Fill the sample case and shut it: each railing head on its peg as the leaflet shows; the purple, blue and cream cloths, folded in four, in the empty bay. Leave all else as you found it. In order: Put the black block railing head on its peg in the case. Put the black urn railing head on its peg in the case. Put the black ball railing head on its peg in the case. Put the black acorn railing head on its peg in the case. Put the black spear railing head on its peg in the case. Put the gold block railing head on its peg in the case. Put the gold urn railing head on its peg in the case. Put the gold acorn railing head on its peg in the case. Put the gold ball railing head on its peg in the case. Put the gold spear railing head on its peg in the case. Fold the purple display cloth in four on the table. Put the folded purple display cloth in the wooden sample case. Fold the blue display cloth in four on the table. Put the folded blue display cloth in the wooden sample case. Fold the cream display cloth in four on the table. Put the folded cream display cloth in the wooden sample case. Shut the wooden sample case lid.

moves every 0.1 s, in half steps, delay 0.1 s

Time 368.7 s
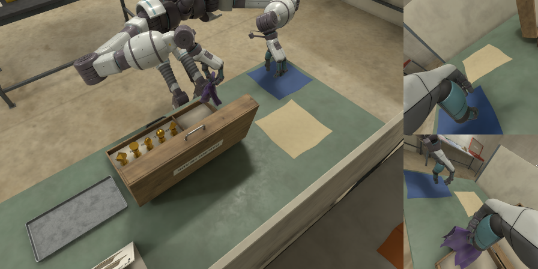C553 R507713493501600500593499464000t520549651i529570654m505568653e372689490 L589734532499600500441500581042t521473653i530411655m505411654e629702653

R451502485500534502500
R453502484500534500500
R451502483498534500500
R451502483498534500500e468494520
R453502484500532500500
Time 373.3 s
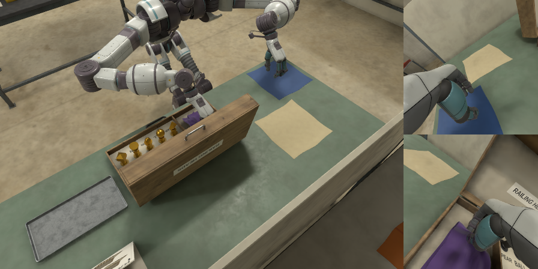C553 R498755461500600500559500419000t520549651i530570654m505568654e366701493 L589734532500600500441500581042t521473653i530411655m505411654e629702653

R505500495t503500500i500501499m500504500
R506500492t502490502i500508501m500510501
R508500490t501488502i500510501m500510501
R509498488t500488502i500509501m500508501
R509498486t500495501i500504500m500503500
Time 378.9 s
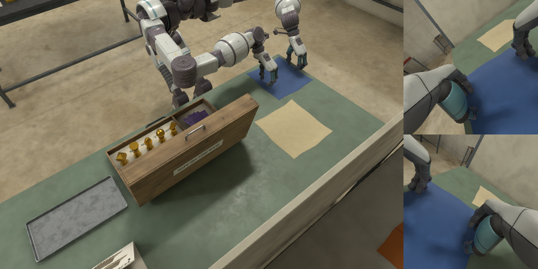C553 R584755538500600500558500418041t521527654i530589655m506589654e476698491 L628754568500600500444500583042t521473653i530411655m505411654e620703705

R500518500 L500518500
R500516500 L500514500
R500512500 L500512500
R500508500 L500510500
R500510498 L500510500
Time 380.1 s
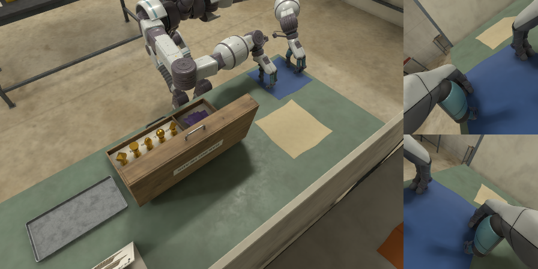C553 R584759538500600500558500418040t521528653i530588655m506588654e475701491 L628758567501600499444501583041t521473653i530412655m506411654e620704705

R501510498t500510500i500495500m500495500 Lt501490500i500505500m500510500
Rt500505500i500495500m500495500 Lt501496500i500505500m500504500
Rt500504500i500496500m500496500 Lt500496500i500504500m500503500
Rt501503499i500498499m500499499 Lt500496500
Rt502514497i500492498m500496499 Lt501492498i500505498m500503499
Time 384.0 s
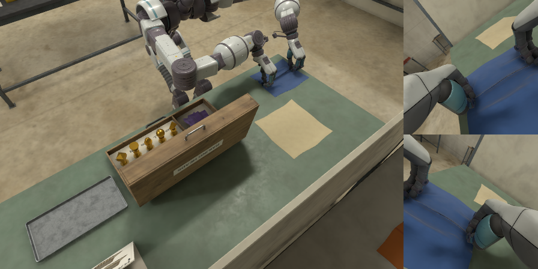C553 R584759538500600500558499418000t522551651i530568653m506566652e476702491 L628759567500600500444500583000t523450652i530432653m506436652e620704705

R500484500i500486495e500484500 L500484500
R500478502t502519492i499485494m500495498 L498480500
R502476501500498500500i499485494 L498478500
R502478501i499485494 L498478499
R502480500t503519492 L500478498
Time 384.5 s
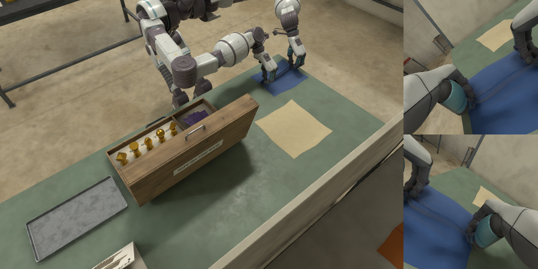C553 R585754538500600500558500419000t521552651i529569654m506566653e476698491 L628754567500600500444500583000t523450652i530432653m506436652e620703705

R500484500 L500482498
R500486500 L500486500
R500490500 L500490500
R502494500i499485494
L500498500
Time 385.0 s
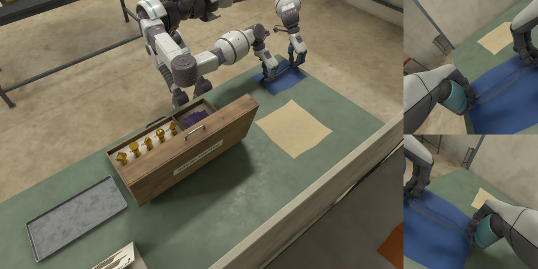C553 R585751538500600500558500419000t521552651i530568654m506566653e476697491 L628750567500600500444500583000t523450652i530432653m506436652e620702704

hold
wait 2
R499494502 L500496500
R499488502500498500500 L498490500
R498480500 L499480502
R498474500e498482499 L497474503500498500500
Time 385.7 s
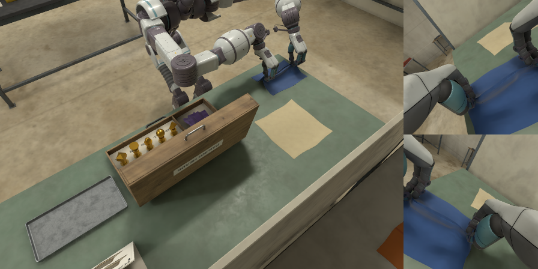C553 R585749539500600500559500419000t521552651i530568654m506566653e476696491 L627749567500600500444500583000t523450652i530432653m506436652e620702704

R499468502e498476500 L497468503e502488501
R497466503500498500500e498478500 L495464503
R495462503e498480500 L495460505
R495464503e498480500 L493464506502498501500
R493464506 L493464506
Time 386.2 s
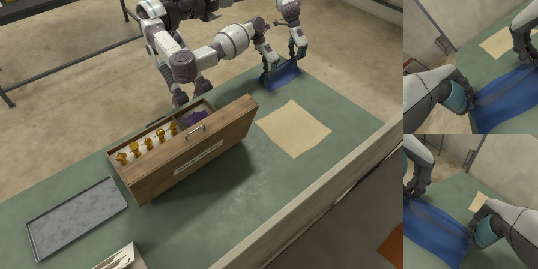C553 R584741539500600500560500420000t521552651i530568654m506566653e475691491 L626740568500600500444500583000t523450652i530432653m506436652e620700704

R492464508 L491464506
R490464509 L490466509
R488464509 L488464509
R486466509 L486464509
R488466509 L486466509
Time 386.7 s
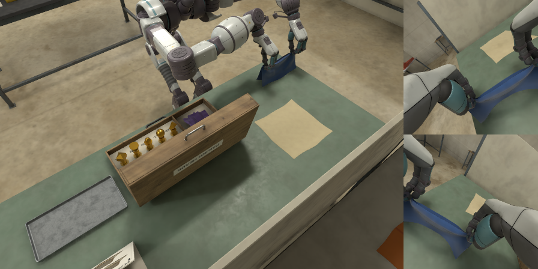C553 R581731541500600500560500420000t521552651i530568654m506566653e474686491 L624730570500600500443500582000t523450652i530432653m506436652e620698704

R490470509e496478501 L487472507
R492476508e499480502 L491476506
R493484506e499484502 L495482505
R495490503e498492500 L497488503
R498494500
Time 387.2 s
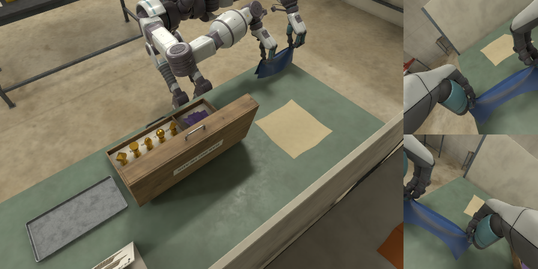C553 R579724543500600500560500420000t521552651i530568654m506566653e473681491 L621723572500600500443500582000t523450652i530432653m506436652e620697705

R500498500 L498500500
hold
hold
hold
hold
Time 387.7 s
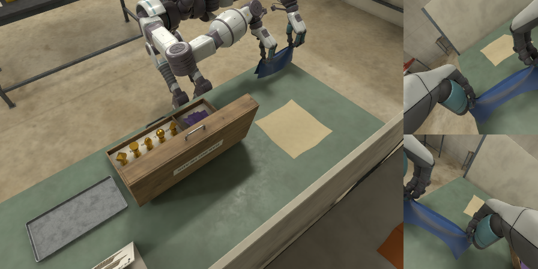C553 R578723543500600500560500420000t521552651i530568654m506566653e473681491 L620722572500600500443499582000t523450652i530432653m506436652e620697705

hold
hold
hold
hold
hold
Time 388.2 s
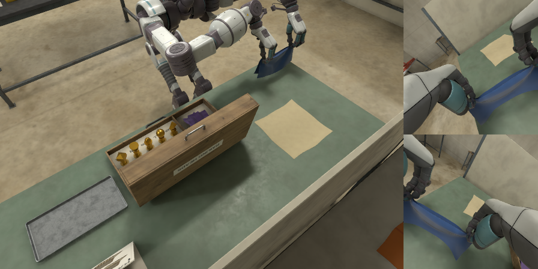C553 R578723543500600500560500420000t521552651i530568654m506566653e473681491 L620722572500600500443499582000t523450652i530432653m506436652e620697705

hold
hold
hold
hold
hold
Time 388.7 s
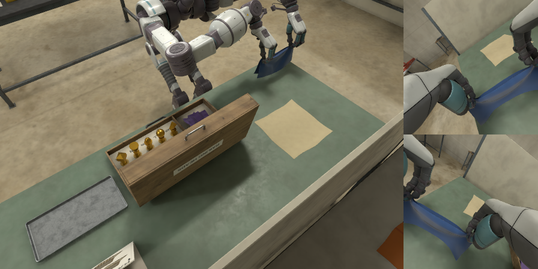C553 R578723543500600500560500420000t521552651i530568654m506566653e473681491 L620722572500600500443499582000t523450652i530432653m506436652e620697705

hold
hold
R501506498 L501504498
R503512495 L503512495
R504520493 L506520492
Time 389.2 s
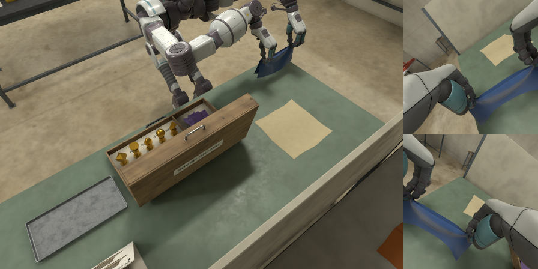C553 R578723543500600500560500420000t521552651i530568654m506566653e473681491 L620722572500600500443500582000t523450652i530432653m506436652e620697705

R508526490 L508526490
R509532488 L509530486
R512534483 L512534483
R513534478 L514534480
R515532478 L515532478
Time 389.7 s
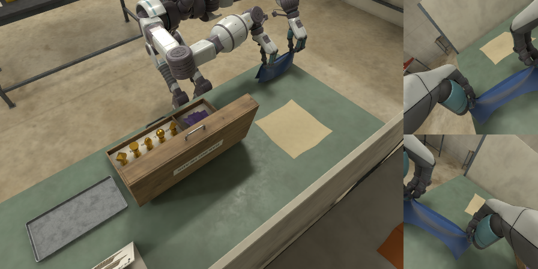C553 R581730540500600500560500420000t521552651i530568654m506566653e473686490 L623730569500600501443499582000t523450652i530432653m506436652e621698703

R515532478e497514497 L515534476
R517532476e498512499 L515532478e507504486
R517532476e498512499 L517530477498500499500
R517530476e498514499 L517528476
R515532476e500522498 L515534476
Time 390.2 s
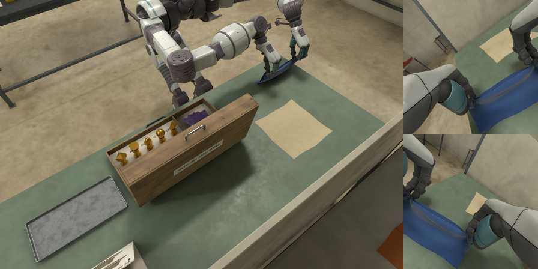C553 R585739534500600500560500420000t521552651i530568654m506566653e473690490 L627738563500600500443500582000t523450652i530432653m506436652e623700699

R517532476e500522498 L515534478
R517532476 L517532477
R517530477 L517530476
R515532478 L515532476
R517530476 L517530476
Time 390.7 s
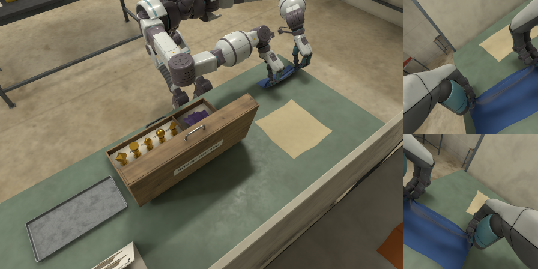C553 R590748528500600500560500420000t521552651i530568654m506566653e473695490 L632747557500600500443500582000t523450652i530432653m506436652e624703693

R517528476 L517530476
R517526477 L517528477
R516522480e500506500 L516522480
R514518480 L514516480
R510514483 L510512483
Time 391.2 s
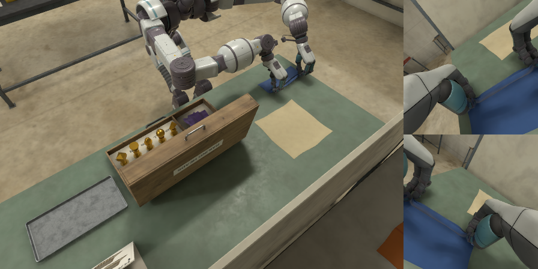C553 R594755521500600500560500420000t521552651i530568654m506566653e474699490 L636755550500600500443500582000t523450652i530432653m506436652e626706687

R509512486 L509512488
R507508488 L508508490
R504504493 L504506493
R501502498 L503502495
hold
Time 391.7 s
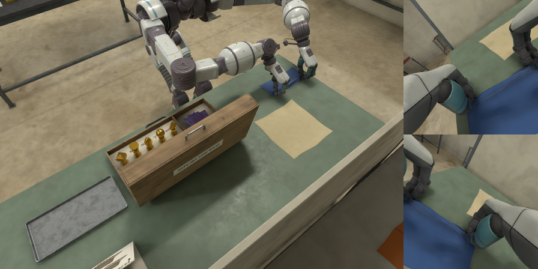C553 R597758518500600500560500420000t521552651i530568654m506566653e475701490 L639757547500600500443500582000t523450652i530432653m506436652e626707684

hold
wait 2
R502500500 L500500498t502480492
R503500497t502512495i500491496m500500499 L501500496t501488495i500509497m500499500
R504500493t501497500i500502499m500508501 L505500495t500502500i500498500m499491502
R506502490t500486502i500510501m500513502 L506500492t499512501i500490501m499485502
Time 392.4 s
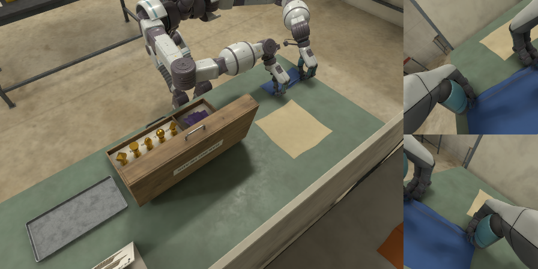C553 R597758518500600500560500420000t521552651i530568654m506566653e475701490 L639757546500600500443500582000t523450652i530432654m506436652e626707684

R508500490t500484502i500511501m500513502 L508500490t499514502i500488501m500486502
R508500490m500507501 L507500488t499512502m500492501
R507500488t500495501 L509500488t500505501i500497500
R509500488 L507500488t500501500
R507500488 L506500488
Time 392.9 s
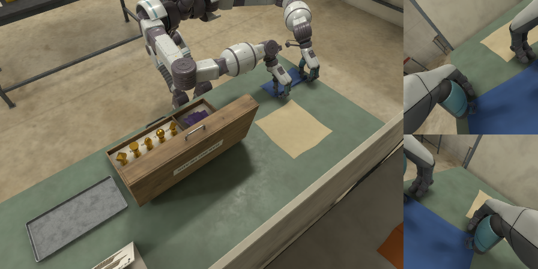C553 R599758515500600500560500420023t521536653i530580655m506579654e475701491 L641757544500600500443500582023t521463653i530420655m506421654e627708681

R506500490i500499500 L506500490
R504500493 L507500494
L503500497
hold
hold
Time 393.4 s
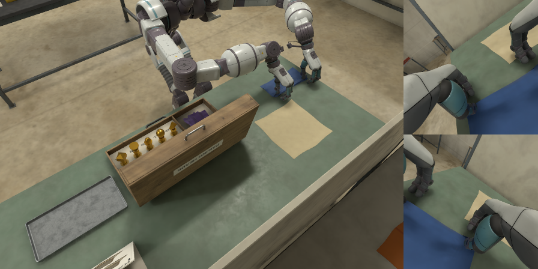C553 R601758513500600500560500420022t521536654i530579655m506579654e476701491 L643757542500600500443500582022t521463653i530421654m506421654e627708679

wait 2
R500486498t500497500i500503500m500503500e498484499 L500498500t500504500i500496500m500496500
R500470500500498500500t500494500i500507500m500506500 L500492500t500508500i500493500m500492500
R500450502500496500500t500491500i500510500m500510500 L500486500t500510500i500491500m500491500
R501442506500492500500t500491500i500510500m500509500 L500484500
R505448513500482500500i500506500 L500482500e501488498
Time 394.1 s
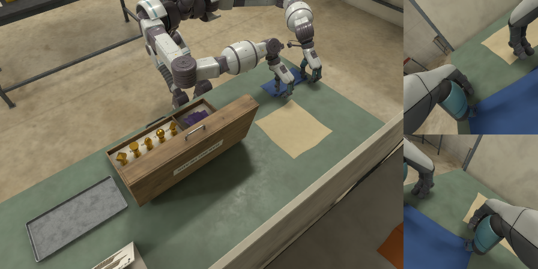C553 R601752513500600500561500421034t521531654i530585655m506585654e476698491 L643756542500600500443500582035t521470653i530414654m506414654e627708679

R507464521500474500500e493478497 L500480500
R507480523500468500500 L500476500
R507488523500466500500 L502472500
R507498523500466500500 L502470501
R507500523500468500500 L507468503
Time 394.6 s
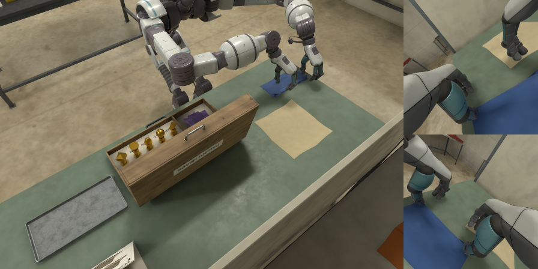C553 R602743518500600499578500438045t521525654i530591655m506591654e474694490 L643750542500600500443500582042t521473653i530411654m506411655e627705678

R505502523500468500500 L512468506
R507500523502466500500e491504496 L519468510
R507500523502466500500 L525474513
R507500523500468500500 L532478515
R508502525500468500500 L535484517
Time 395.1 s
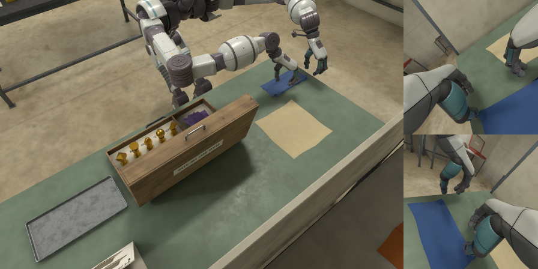C553 R604743524500600499594500465045t521525654i530591655m506591654e472695489 L646742544500600500443500582042t521473653i530411654m506411655e627703680

R508500525502468500500 L535488519500498500500
R507500523502468500500 L535490519
R507502523500466500500 L533488517
R507502523500466500500e507506503 L533488517
R507500523502468500500 L535488517
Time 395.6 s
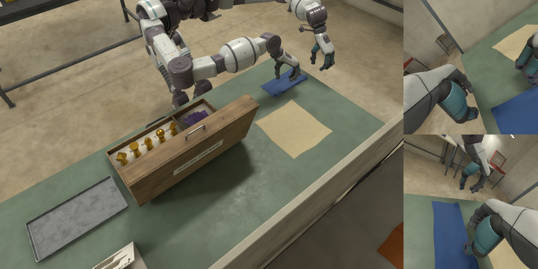C553 R606743531500600499600500495045t521525654i530591655m506591654e473698489 L655738548500600500442500582042t521473653i530411654m506411655e627702683

R507500523502468500500 L533490517e498490511
R507502523500468500500 L528490516
R507500523500468500500 L524490513500498500500
R508500525500466500500 L523492511
R507502523500468500500 L521494510
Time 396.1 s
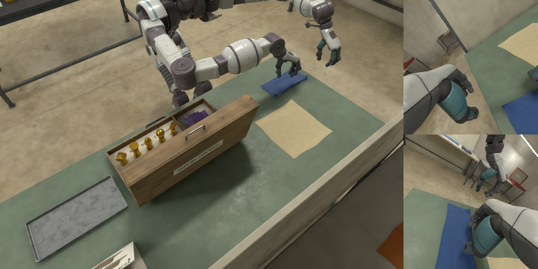C553 R608743537501600500597499526045t521525654i530591655m506591654e476701491 L663735553500600500442500581042t521473653i530411654m506411655e626701685

R507502523500468502500 L518494508
R507500521500472502500 L514494509
R506500517500478500500 L514496507
R505500511500484500500e510502506 L510498506
R502502508500488500500 L507498503
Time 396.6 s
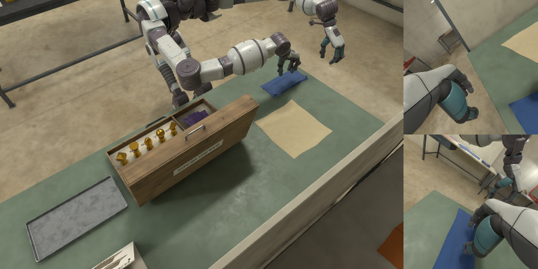C553 R610743543501600500586500551045t521525654i530591655m506591654e482705494 L668734555500600500442500581042t521473653i530411654m506411655e626701686

hold
hold
hold
R500504500
R502510500500498500500
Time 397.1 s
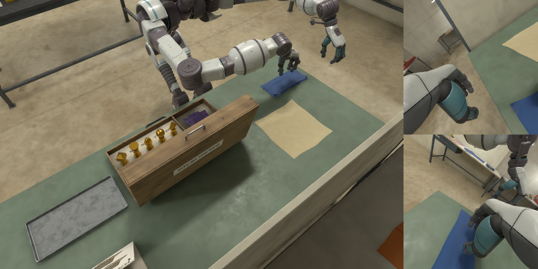C553 R610744544501600500583500556045t521525654i530591655m506591654e483705495 L669733556500600500441500581042t521473653i530411654m506411655e626701686

R501518498
R501524498
R503530497500498500500
R503534497
R503534495500498500500
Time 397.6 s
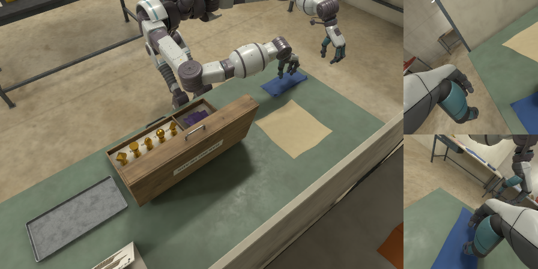C553 R611750543501600500582500557045t521525654i530591655m506591654e483709495 L669733556500600500441500581042t521473653i530411654m506411655e626701686

R503532495500496500500
R501528498e500510502
R502526500
R502520500
R500518500
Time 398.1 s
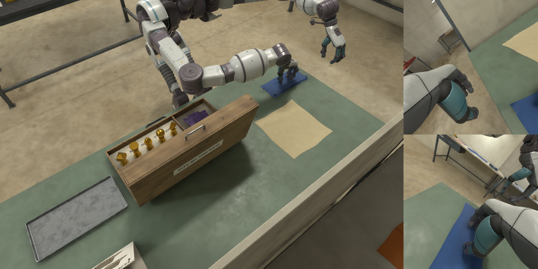C553 R611758543501600500581500559045t521525654i530591655m506591654e483713496 L669733556500600500441500581042t521473653i530411654m506411655e626701686

R500512498
R500510498
hold
R500510500t500499500
hold
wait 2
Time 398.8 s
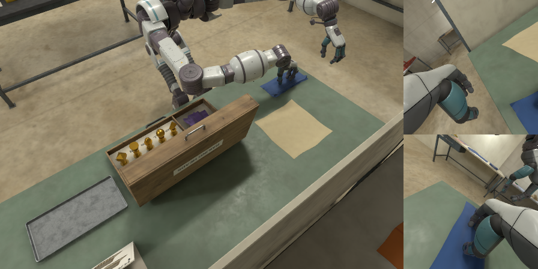C553 R611759543501600500581500559046t521525653i530591655m506591654e483714496 L669733556500600500441500581042t521473653i530411654m506411655e626701686

Rt500502500i500499500m500498500
Rt500506500i500495500m500495500
Rt500509500i500492500m500492500
Rt500512500i500489500m500490500
Rt501505499i500497499m500498499
Rt502515497i500491498m500495499
Rt503523493i500486496m500492497
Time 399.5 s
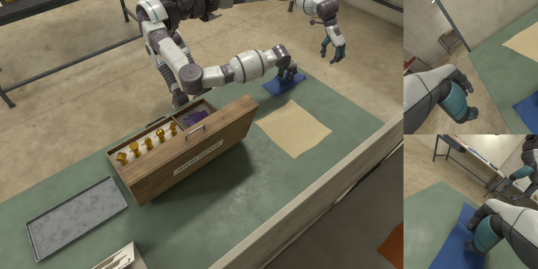C553 R611759543501600500581500559027t521534653i530582654m506581654e483714496 L669733556500600500442500581042t521473653i530411654m506411655e626701686

Rt503524493i500484496
Rm500493498
Ri499494498
Rt500506498i499495499
Rt500504499i500496499m500498500 L500500500
Rt500501500i500497500
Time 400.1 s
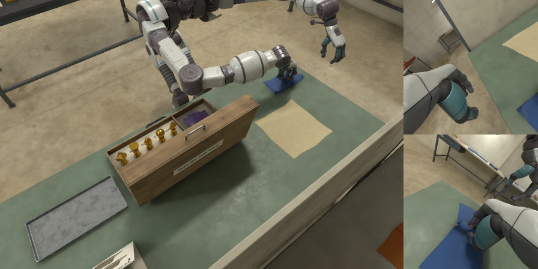C553 R611760543501600500581499559001t523551649i529572652m506574652e483715496 L669733556500600500441500581042t521473653i530411654m506411655e626701686

Rt499498502i500499501m500499501
Rt499495502i500501501m500500501
Rt499495502i500502501
hold
Rt500496502i500503502
Rt500495502m500500501
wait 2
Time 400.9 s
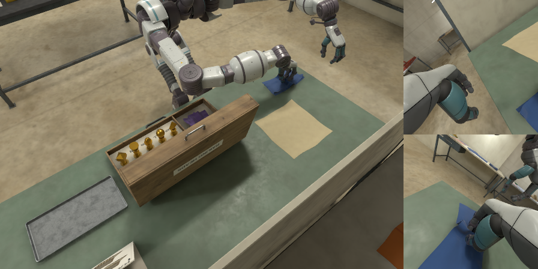C553 R611759543501600500581499559007t522545652i529572654m505574654e483715496 L669733556500600500441500581042t521473653i530411654m506411655e626701686

Rt500503499i500499499m500497499
Rt501512497i500493498m501495498
Rt502520493i500488496m501492497
Rt502519493i500488496
Rt502519493m500493498
Ri499488495
Rm500493497
Rt502520492i499487495
R500506498
Rm501493497
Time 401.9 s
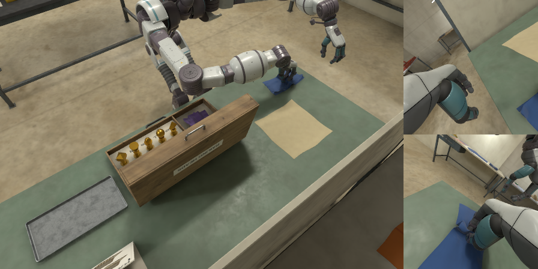C553 R611759543501600500581499559000t522549651i529569653m506570654e483715496 L669733556500600500441500581042t521473653i530411654m506411655e626701686

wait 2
R500500500m500493497
R500494500
R500484500
R500474500
R500466500
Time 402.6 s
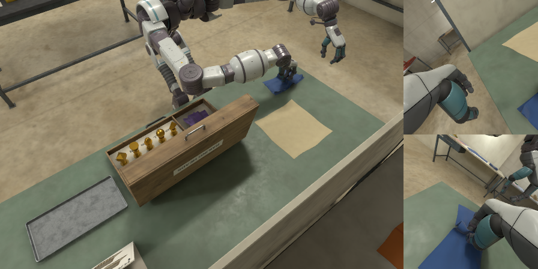C553 R611757543501600500581500559000t522549652i529569653m506570653e483714496 L669733556500600500442500581042t521473653i530411654m506411655e626701686

R500460500e501476498
R500460500e501474498
R498460500e501472498
R498460500
R498460500500502502500
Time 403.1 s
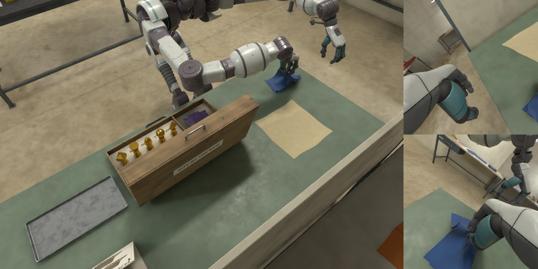C553 R611746543501600500581500559000t522549652i529569653m506569653e483708495 L669733556500600500441500581042t521473653i530411654m506411655e626701686

R500462500
R500460500
R498460500
R498460500500502500500
R498462499
